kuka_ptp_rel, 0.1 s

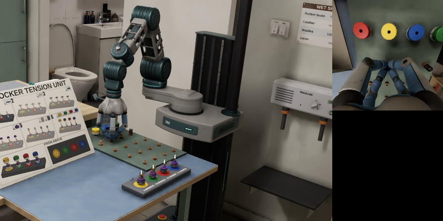R joints 78 -88 21 116 0 42 -125, 437 -103 40, 0 0 -100, -70 71 0, 11, tips 0 -14 157, 15 0 157, 0 16 157, -15 0 157. Torso joints 586. Base. Camera 1753 1059 722, -78 -54 -31, -59 80 9

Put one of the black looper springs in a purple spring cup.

PTP_REL {A1 -0.08, A2 0.07, A3 -0.84, A4 -0.13, A5 0.00, A6 0.97, A7 0.01}
GRIP(0.0)
